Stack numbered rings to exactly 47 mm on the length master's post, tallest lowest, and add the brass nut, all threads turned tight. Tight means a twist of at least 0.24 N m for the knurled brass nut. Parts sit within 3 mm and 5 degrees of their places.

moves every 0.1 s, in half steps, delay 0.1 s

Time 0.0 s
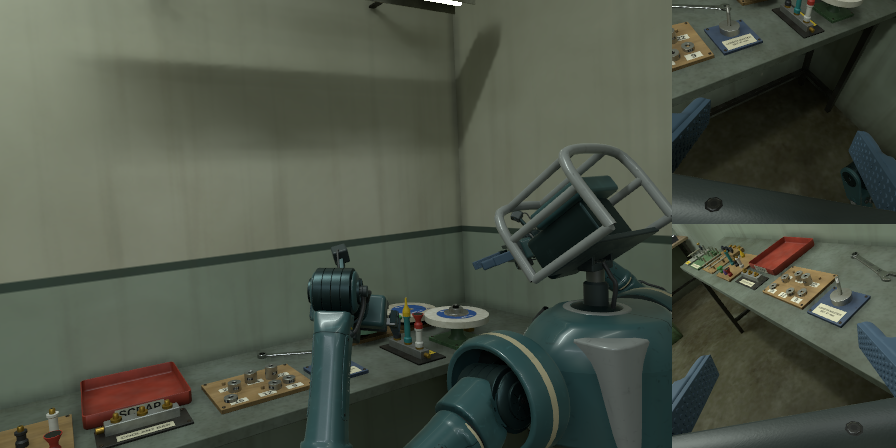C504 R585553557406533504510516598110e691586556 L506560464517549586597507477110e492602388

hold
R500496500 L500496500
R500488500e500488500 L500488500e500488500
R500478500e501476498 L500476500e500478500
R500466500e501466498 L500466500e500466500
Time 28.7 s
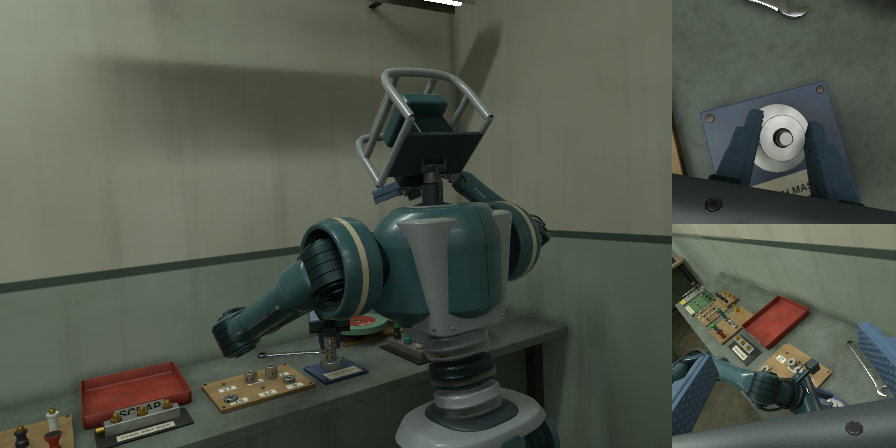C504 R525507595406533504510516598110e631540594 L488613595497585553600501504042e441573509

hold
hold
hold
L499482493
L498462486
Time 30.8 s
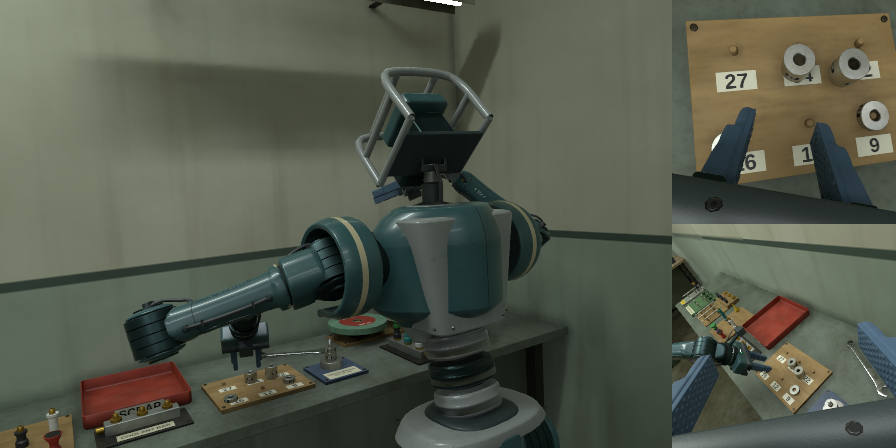C504 R525507595406533504510516598110e631540594 L433608551488584553598501521045e420551449

L465506476500496500500
L478504485
L490502493
L496500498
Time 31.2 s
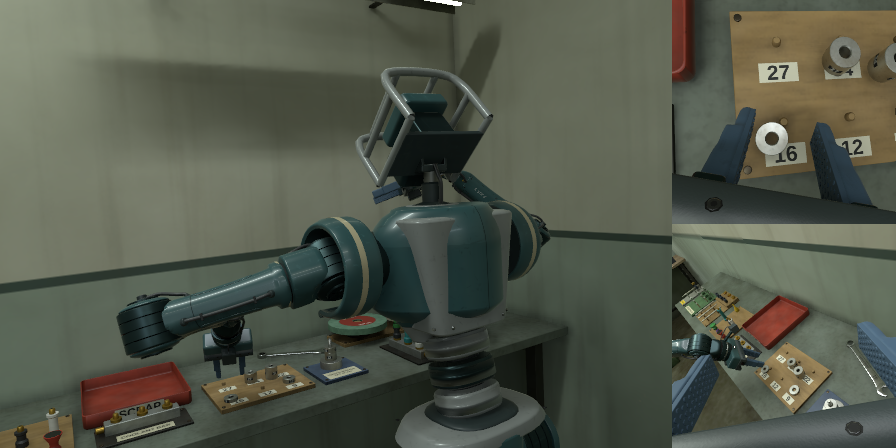C504 R525507595406533504510516598110e631540594 L426610546487584552597500523045e421549445

hold
hold
L500514500
L501530498
L501540498
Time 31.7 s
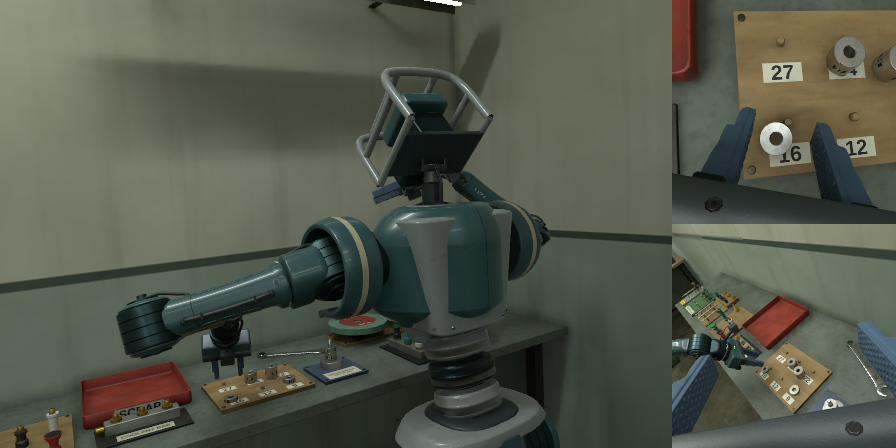C504 R525507595406533504510516598110e631540594 L426612546487584552597500523045e421550445

L500542500
L500538500
L500532500
L500526500
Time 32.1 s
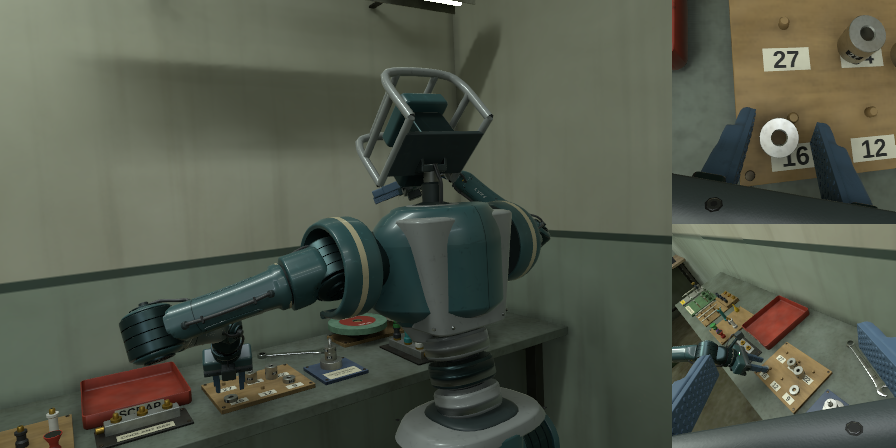C504 R525507595406533504510516598110e631540594 L426620546487584552597500523045e422553446

L500520500
hold
L500502500
hold
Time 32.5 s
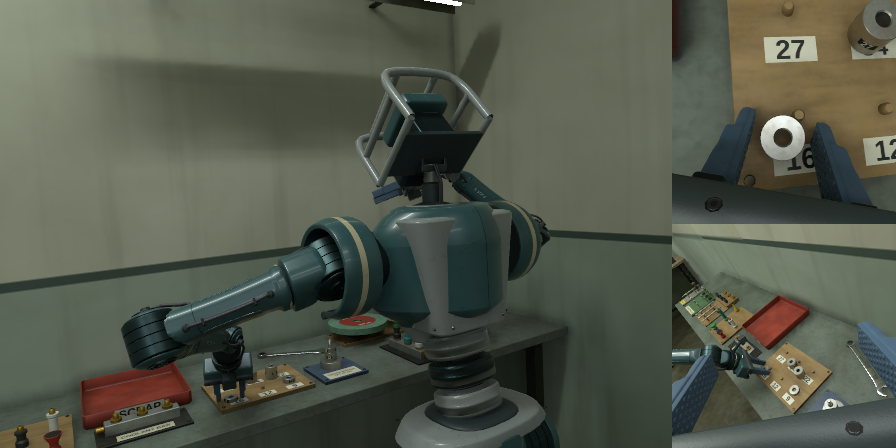C504 R525507595406533504510516598110e631540594 L426624546487584552597500523045e422554447

L500500500500500500479
hold
hold
hold
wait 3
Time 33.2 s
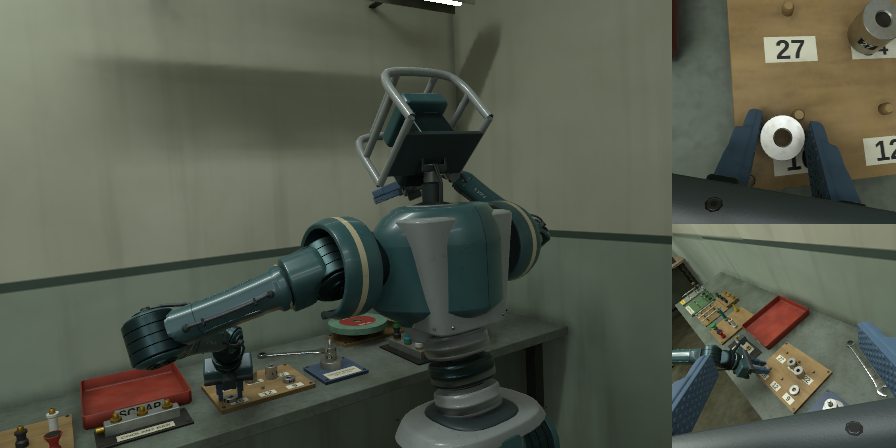C504 R525507595406533504510516598110e631540594 L426624546487584552597500523033e422554447

hold
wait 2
L500480500
L500456500
L503430499500504500500
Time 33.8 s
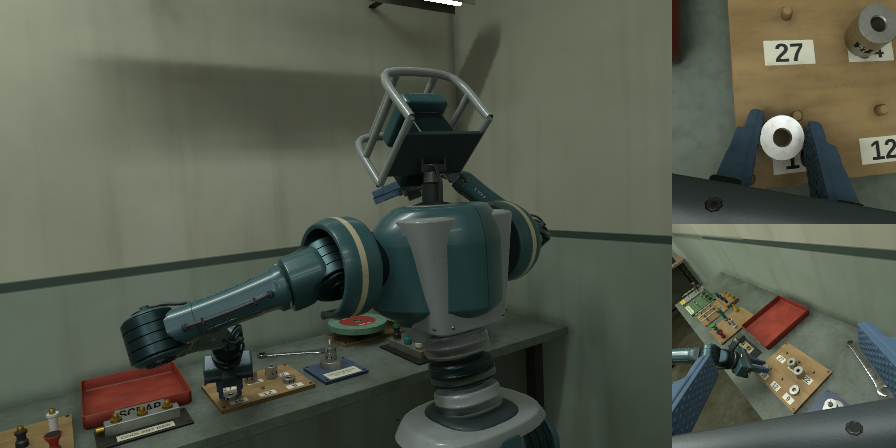C504 R525507595406533504510516598110e631540594 L426619546487584552597500523033e422552446

L508414502500506500500
L525414517500508500500
L549430532500508500500
L570458547498508499500e488520561
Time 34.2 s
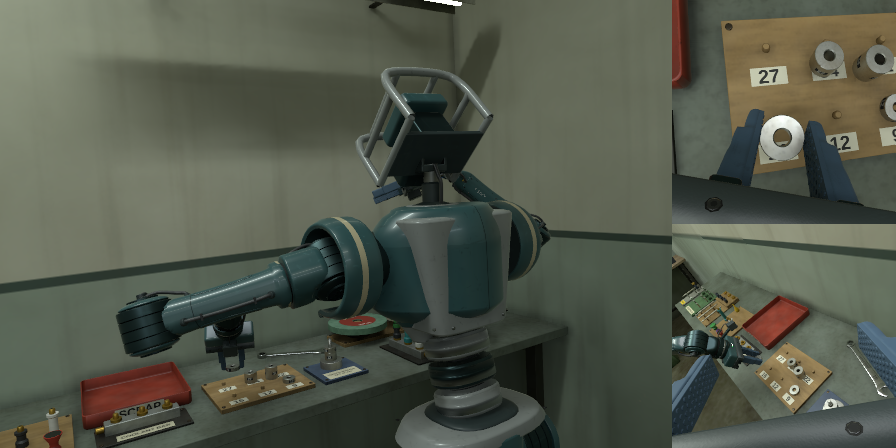C504 R525507594406533504510516598110e631540594 L432602549490584553598501517033e420549448

L582482555498508499500
L587494560500506500500
L587500560502506501500
L587500560502506501500
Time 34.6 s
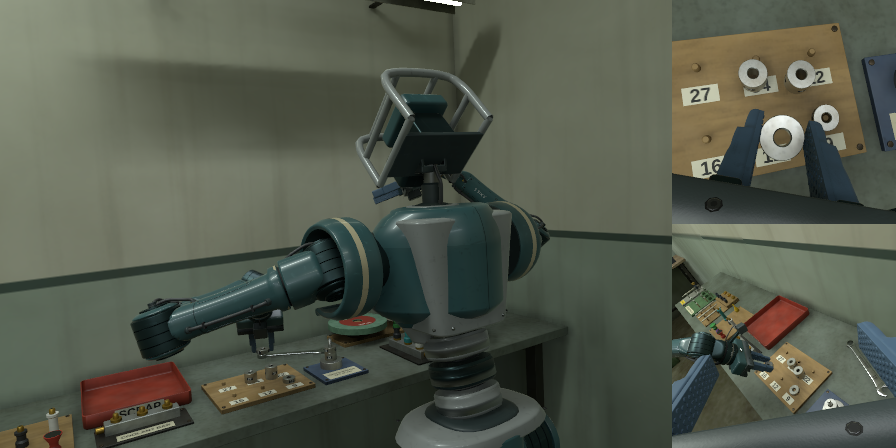C504 R525507595406533504510516598110e631540594 L451599562493584553599500512033e420558467

L587500560500506500500
L589500559500506500500
L588500558500504500500e534522601
L582500555500504500500e537512593
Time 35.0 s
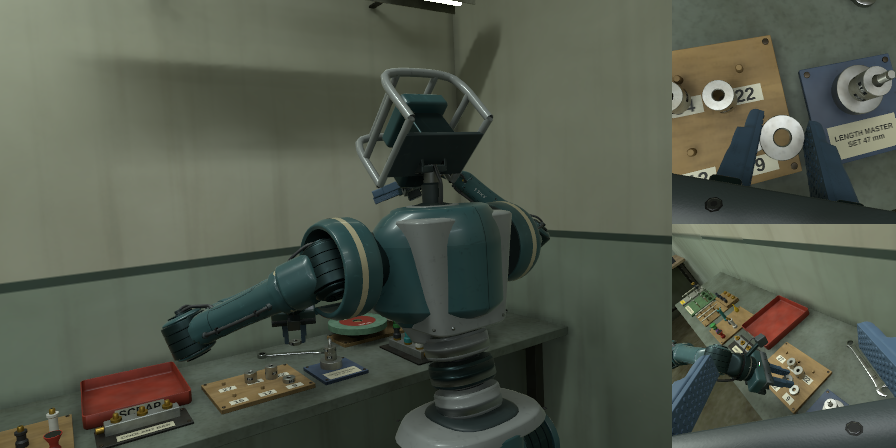C504 R525507595406533504510516598110e631541594 L470599575495584553600500509033e426565489

L577500553500506500500
L564500542
L552500534500504500500
L537500525
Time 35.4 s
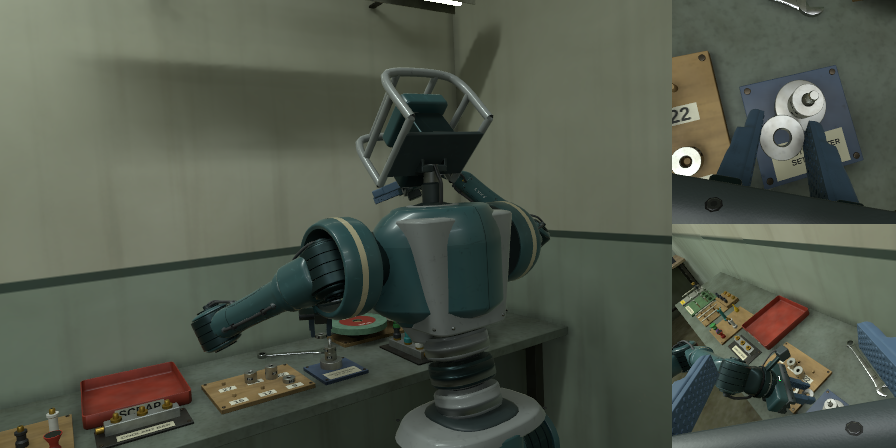C504 R525507595406533504510516598110e631540594 L485599585497585553600501505033e434567505

L525500517
L512498508
hold
L500500500
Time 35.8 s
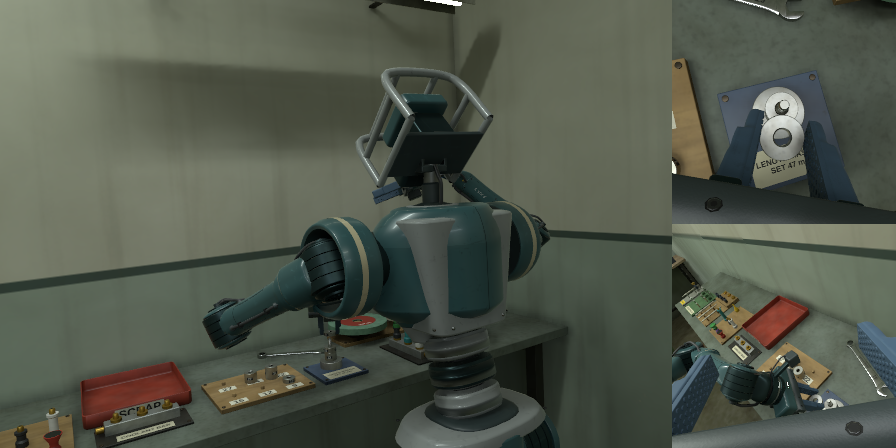C504 R525507595406533504510516598110e631540594 L488599588497584553600501505033e437567508

hold
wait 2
L498504517
L497508534
L499512535
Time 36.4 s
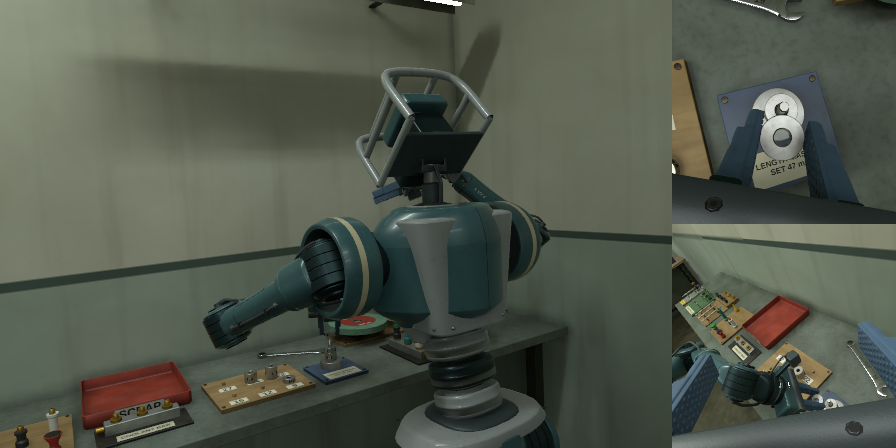C504 R525507594406533504510516598110e631540594 L488600590497585553600501505033e438567510

L499516526
L498518514
L498522504
L500526500
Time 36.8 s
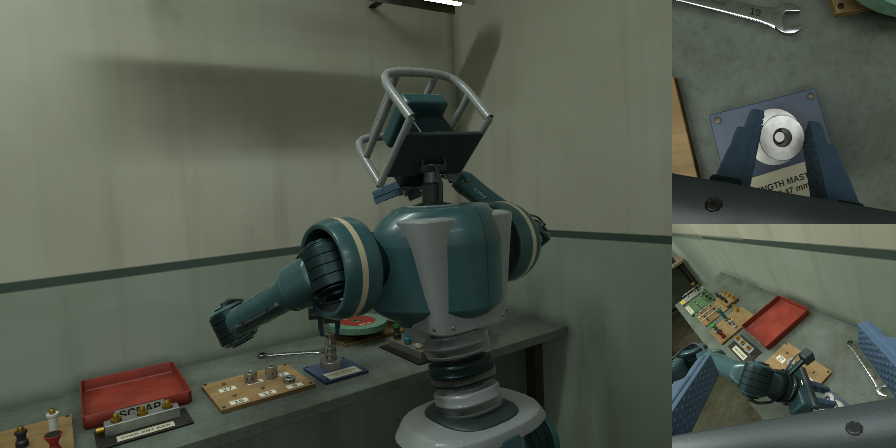C504 R525507595406533504510516598110e631540594 L488604595497585553600501505033e440569511

L500528500
L498524499
L498518499500500500513
L500510500
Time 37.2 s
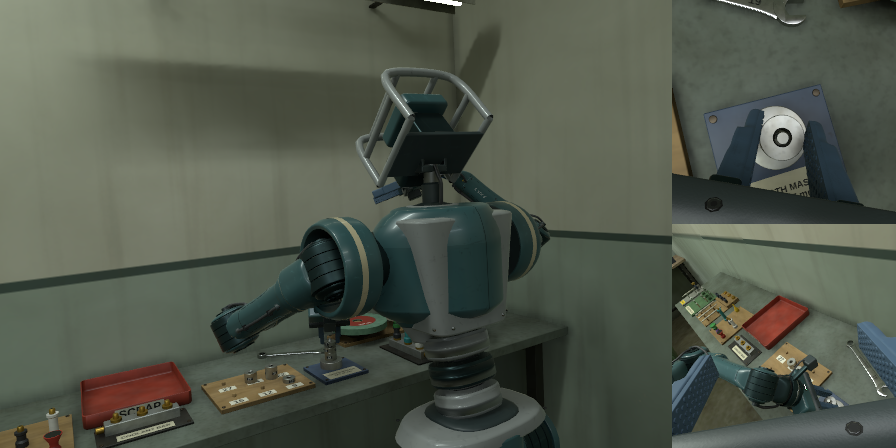C504 R525507595406533504510516598110e631540594 L488609595497585553600501505033e440571510

hold
hold
hold
hold
R510512511499506497500 L499484493
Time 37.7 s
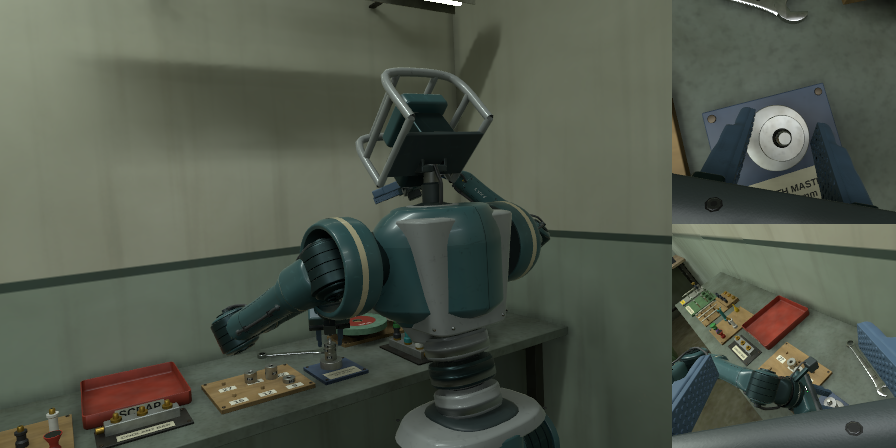C504 R525507595406533504510516598110e631540594 L488610595497585553600501505046e440571510

R521526526496514494500 L499466484
R535540539493522492500 L489450468
R544550548494526490500 L477446456500498500503
R549558555493530488500 L454458449500488500500
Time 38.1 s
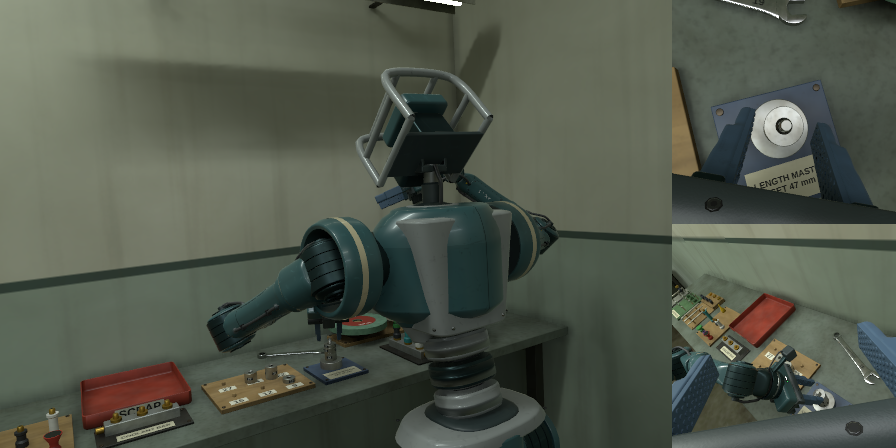C504 R530514601408538514523519596110e641540587 L486602590497584553600501505047e435568506

R552562558491532487500 L433476445500478500500
R554564559492532485500 L423486443500476500500
R554564557492532485500 L420488441500476500505
R554564557491532487500 L418488440500476500500
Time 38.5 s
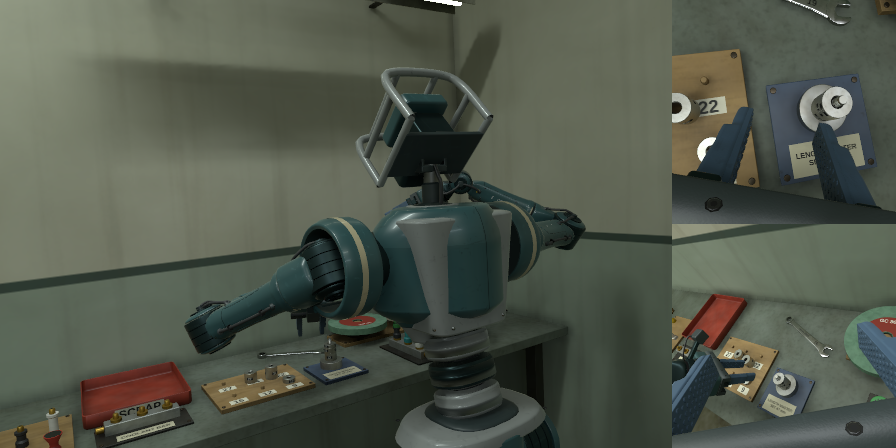C504 R542527614419548533547521586110e652534576 L471596577489584553598500520053e427565492

R554562557491532487500 L420490439500478500500
R556562558492534485500 L420490439500478500500e470472419
R555562556492532485500 L421488442500478500505
R555564556491532487500 L425488444502480501500
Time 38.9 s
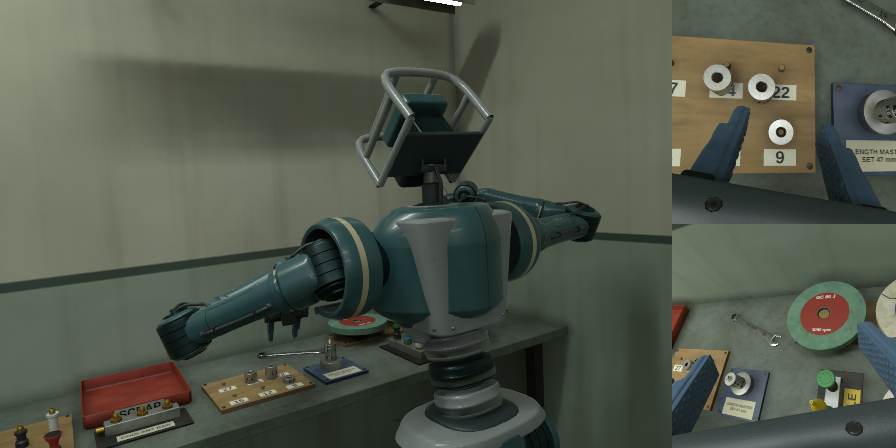C504 R554541627434558548568520570110e656530570 L453594564480584550593500537058e421560474

R555562556491532487500 L431490449502482501500
R556562554492532485500 L443490457500484500500
R555564556492534485500 L455494465498486499500
R557564556491534487500 L466496475499490502500
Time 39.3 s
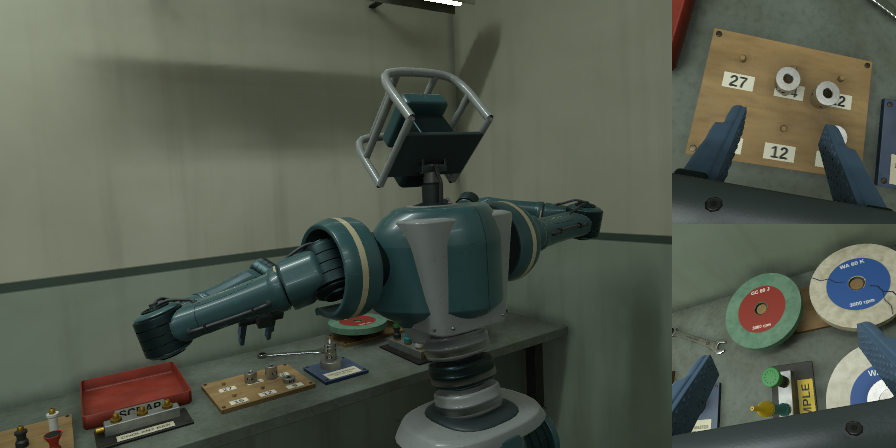C504 R567555639454568557585516550110e656531571 L439591553473584548587500549059e419554460

R558562555491532487500 L478498485500494500500
R557562552492532485500 L490498493
R555560551492532485500
R553558548493530488500
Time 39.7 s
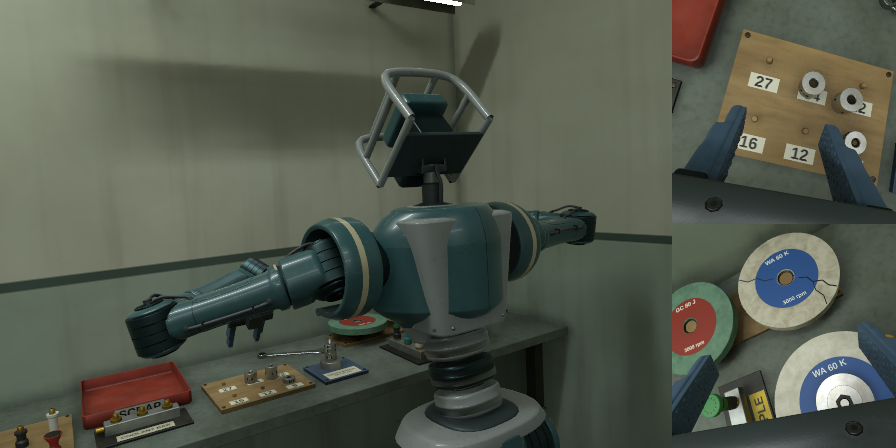C504 R579569651476575561596510526110e653536575 L435591550471584547585500552059e419553457

R550554544493528488500
R543544539494524490500
R534536532495520491500
R524526520496514494500
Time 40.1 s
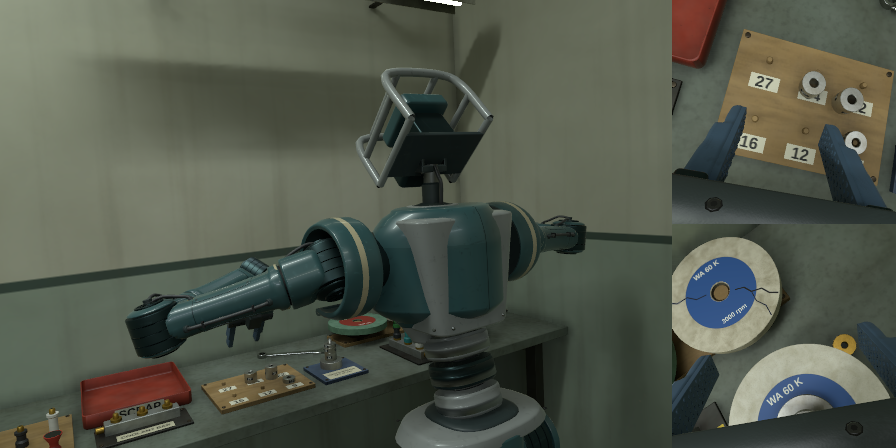C504 R590580661495580560600503505110e649542579 L435591550471584547585500552059e419553457

R516516512497510496500
R510508507
hold
R500500500
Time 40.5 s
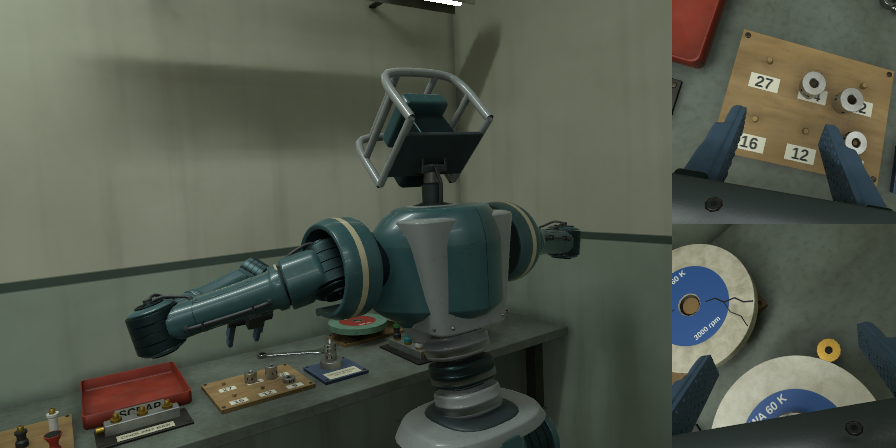C504 R593583663500581558600500499110e648544580 L435591550471584547585500552059e419553457

hold
L498500499
L497500496 B500499500
L495500493 B501497500
L494500490 B502494500
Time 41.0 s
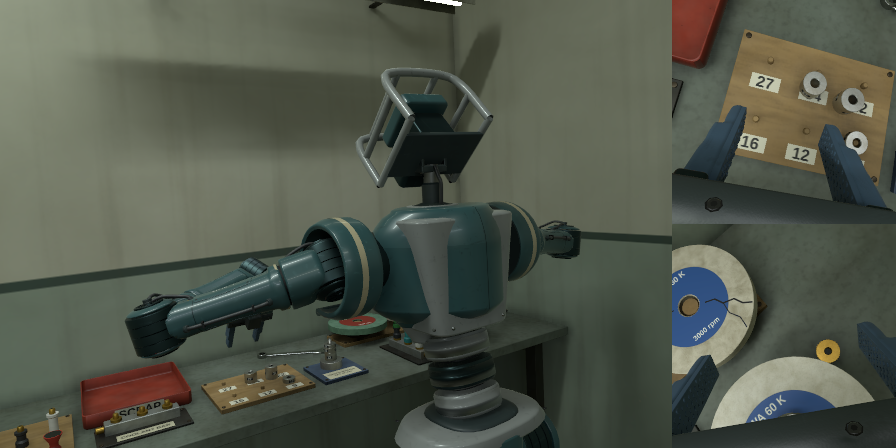C504 R593583663500581559600500499110e648544581 L435591550471584547585500552059e420552457

L490500489 B503492500
L487500485 B504491500
L485500480 B504489500
L484500479 B505488500
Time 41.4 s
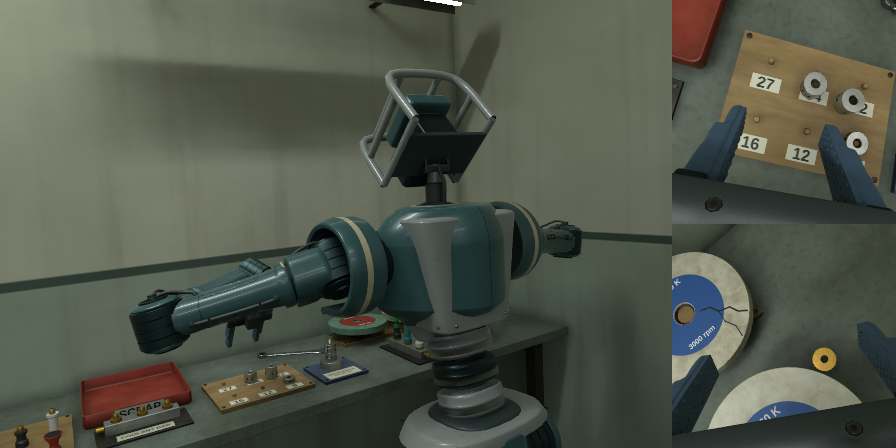C504 R596583667500581559600500499110e651544584 L435591550471584547585500552059e423550455

L484500479 B505487500
L483500476 B505486500
L481500475 B505486500
L481500475 B506486500
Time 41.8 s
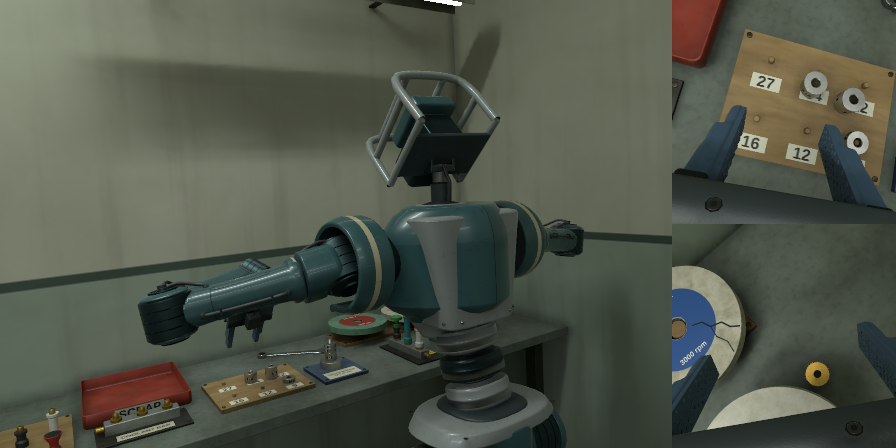C504 R600583672500581559600500499110e655544589 L435591550471584547585500552059e428545453

L482500478 B506487500
L484500479 B505487500
L485500480 B504488500
L486500482 B504490500
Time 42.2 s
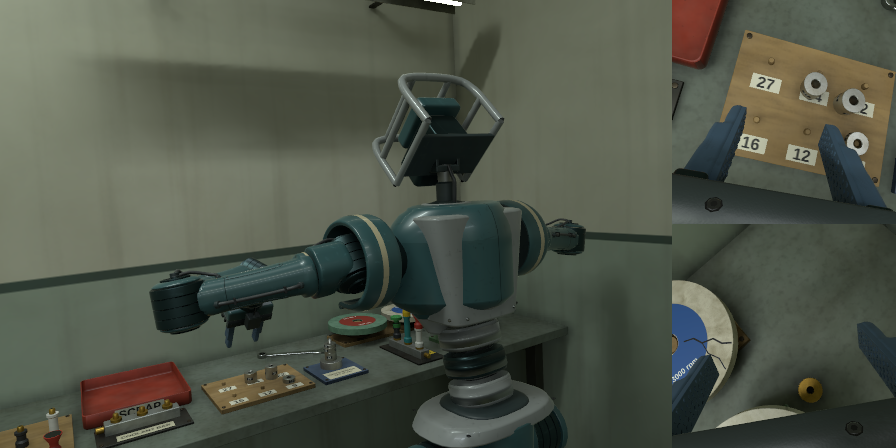C504 R604583677500581558600500499110e658544594 L435591550471584546585500552059e433541452

L489500486 B503492500
R498500499501500498500 L490502489500498500500 B502494500
L495500493 B502496500
R500500500
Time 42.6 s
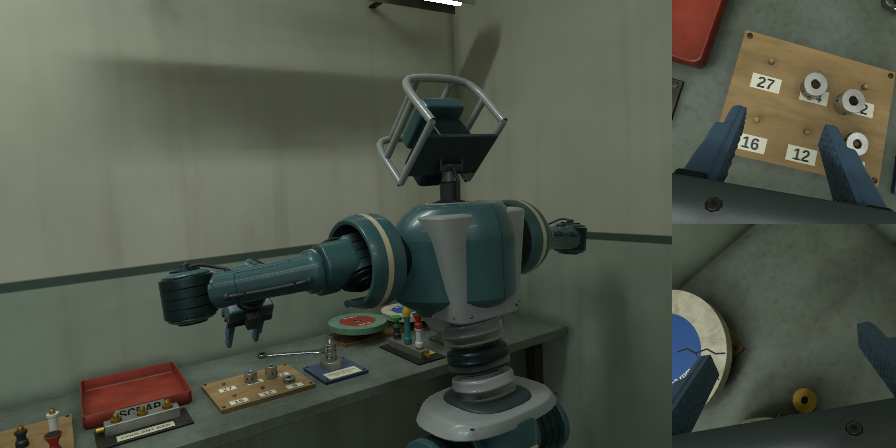C504 R605583679501581559600500499110e660544597 L435591550471584546585500553059e436539451

hold
hold
hold
L500500500
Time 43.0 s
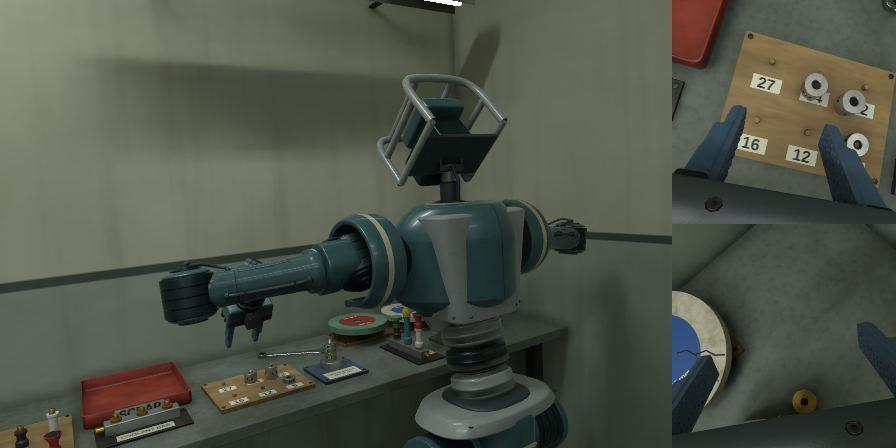C504 R605583680501581559600500499110e660544597 L434591550471584546585500553059e436538451

hold
hold
R500502500500494500500
R500504500500486500493
R503506499500476500500
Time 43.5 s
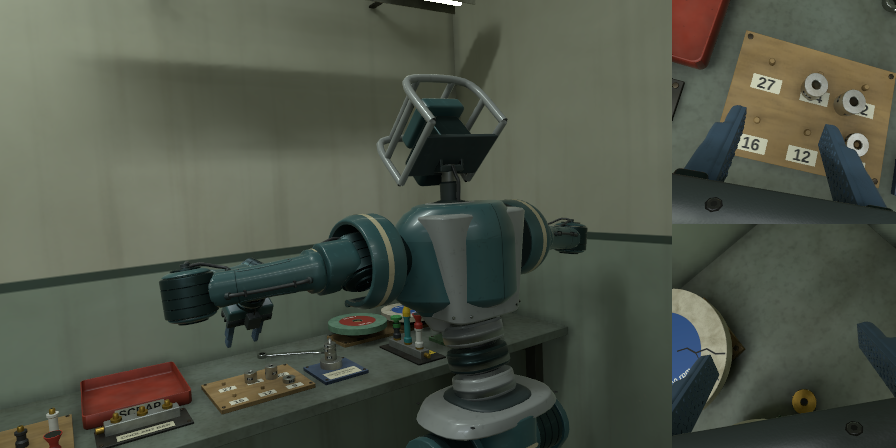C504 R605584680498581559600499504106e661543596 L434591550471584546585500553059e436538451

R504508497500470500492
R504510497498466499500
R501512498498464499494
R501510498500464500500
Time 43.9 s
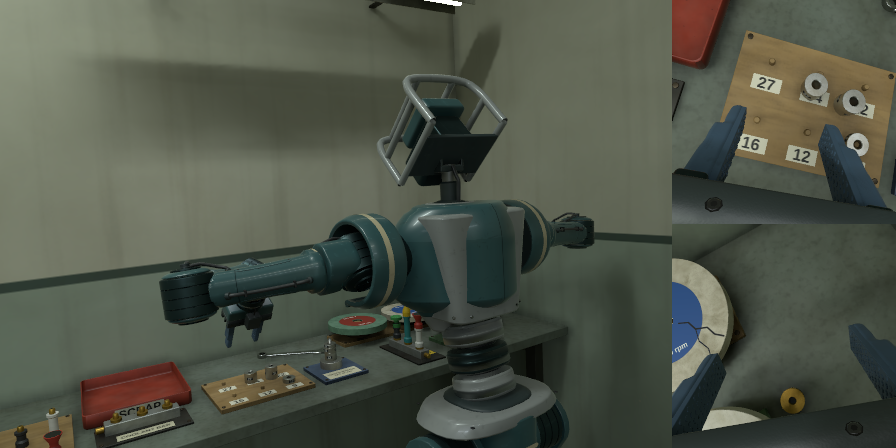C504 R606586679484582556596499529092e664539593 L434591550471584546585500553059e436538451

R504510497501464498495
R504510497501466498500
R502510496500464500495
R502510496498464499500
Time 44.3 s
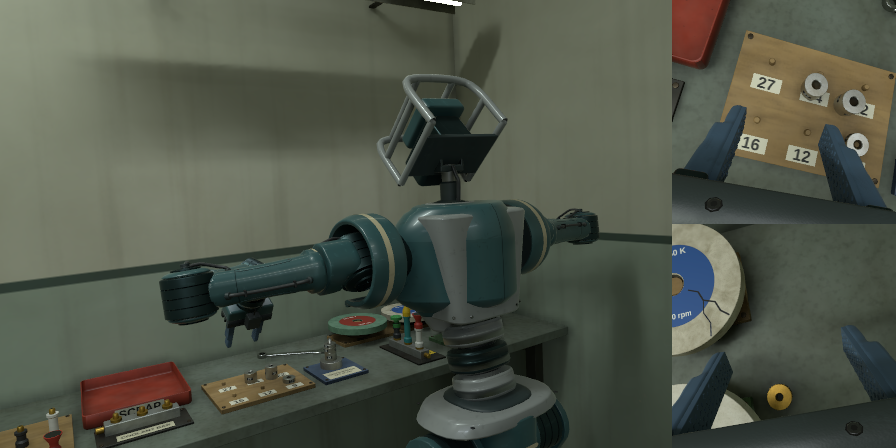C504 R606588679470582549584499554082e666536591 L434591550471584546585500553059e436538451

R504510497500464500494
R504510495500464500500
R504510495501464498495
R503510495501464498500
